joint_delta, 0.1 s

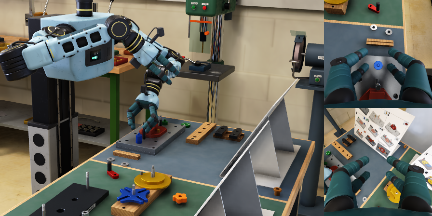R joints 64 79 -45 119 -83 61 -93, 511 -237 331, 56 49 -66, 66 -75 0, 34, tips 19 -25 131, 19 25 131, -19 25 131, -19 -26 131. L joints 54 29 -79 116 -115 56 -96, 343 -100 93, -1 -66 -75, -100 -5 5, 39, tips 19 28 131, 19 -28 131, -19 -28 131, -19 28 131. Torso joints 780. Base. Camera 1067 -1564 655, -38 88 -29, 91 41 3

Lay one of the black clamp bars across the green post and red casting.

R500499500500499501501499t500500500i500500500m500500500r500500500 L513532559518555556655502t500501500i500499500m500499500r500501500 B500500500
